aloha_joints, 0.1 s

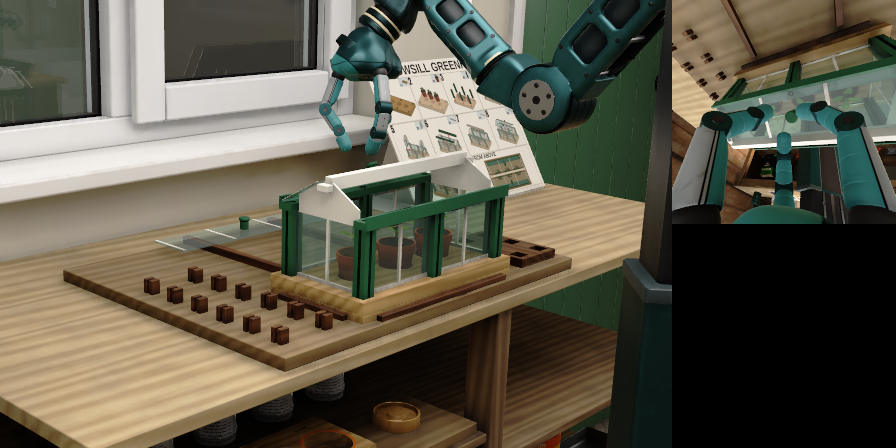R joints -51 31 98 35 -99 164, 285 411 1110, -29 2 -96, -2 -100 -1, 33, tips 0 -23 152, 21 12 153, -23 14 153. Torso joints 832. Base. Camera -1211 400 1380, 97 3 -25, 4 -100 3
[-0.894, 0.543, 1.708, 0.618, -1.732, 2.857, 0.22, 0.000, -0.023, 0.152, 0.021, 0.012, 0.153, -0.023, 0.014, 0.153, 0.832, 0.000, 0.000, 0.000]

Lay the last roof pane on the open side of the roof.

[-0.898, 0.610, 1.631, 0.559, -1.629, 2.863, 0.19, 0.000, -0.023, 0.152, 0.020, 0.012, 0.153, -0.020, 0.011, 0.152, 0.832, 0.000, 0.000, 0.000]
